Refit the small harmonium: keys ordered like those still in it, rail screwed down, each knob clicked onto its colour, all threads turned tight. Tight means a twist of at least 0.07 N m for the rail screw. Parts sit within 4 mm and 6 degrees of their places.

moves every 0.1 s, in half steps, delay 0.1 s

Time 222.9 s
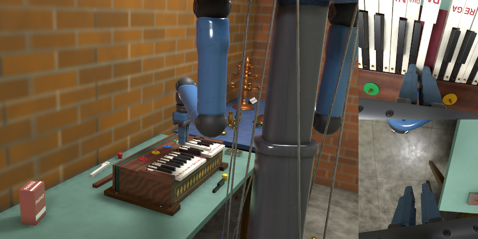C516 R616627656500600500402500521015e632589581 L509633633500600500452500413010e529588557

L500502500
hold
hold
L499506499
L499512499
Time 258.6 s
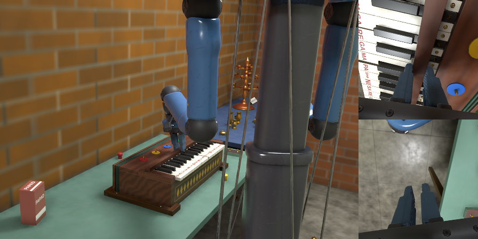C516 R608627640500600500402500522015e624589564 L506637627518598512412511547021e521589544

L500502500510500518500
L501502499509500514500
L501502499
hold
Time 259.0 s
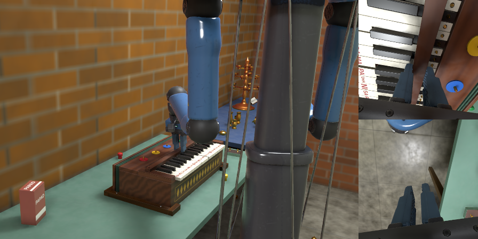C516 R608627640500600500402500522015e624589564 L506638627509598517412500547021e521588540

hold
L500500500
hold
L500500500500500500510
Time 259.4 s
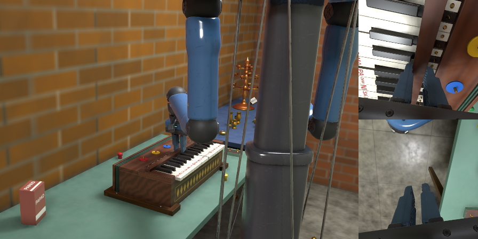C516 R608627640500600500402500522015e623589564 L506638626509598517412500547021e521588539

L500500500500500500505
hold
hold
hold
hold
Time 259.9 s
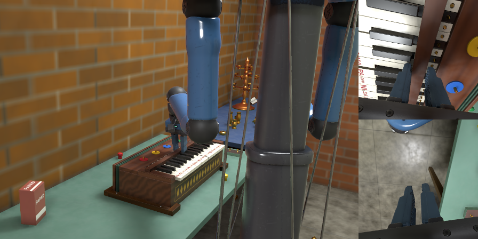C516 R608627640500600500402500522015e624589564 L506638627509598517412500547031e521588539

hold
hold
hold
hold
L500490500
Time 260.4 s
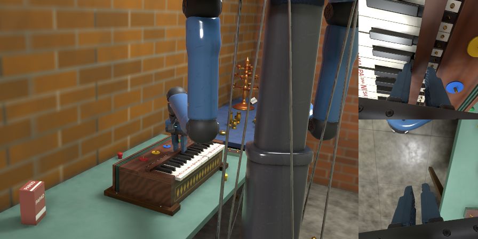C516 R608627640500600500402500522015e624589564 L506638626509598517412500547026e521588539

L500480500
L500470500
L500464500
L500464500
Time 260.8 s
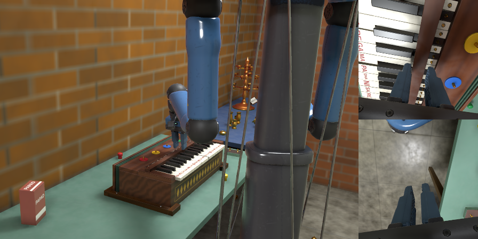C516 R608627640500600500402500522015e624589564 L506634627509598517412500547026e521588540

L500472500
L500484500
hold
hold
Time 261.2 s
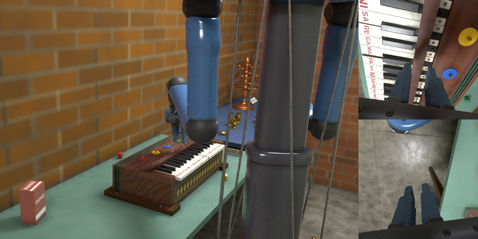C516 R608627640500600500402500522015e624589564 L506628626509598517412500547026e521588541

hold
B499500502
B499498509
B500496518
B500493527
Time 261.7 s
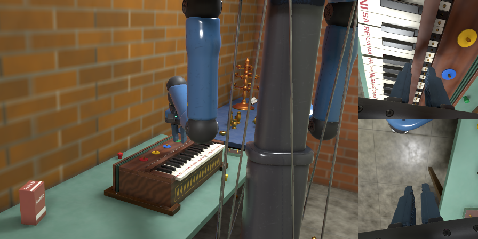C516 R607627640500600500402500521015e623589564 L506628626509598517411500546026e521588540

B500491536
B500489544
B500487551
B500485558
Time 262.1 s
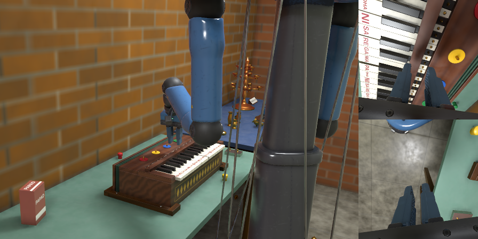C516 R600627643500600500401500510015e624589570 L500628618507598518407500536026e525588535

B500484564
B500483569
B500482573
B500482576
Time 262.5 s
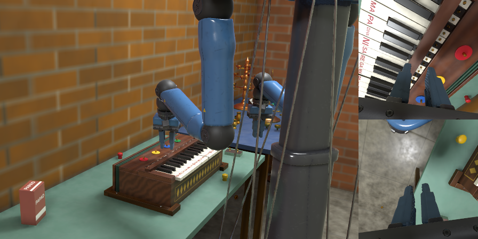C516 R585627647500600500400500491015e624589580 L493628603503598519402500518026e533588526

B500481578
B500481579
B500480579
B501481576
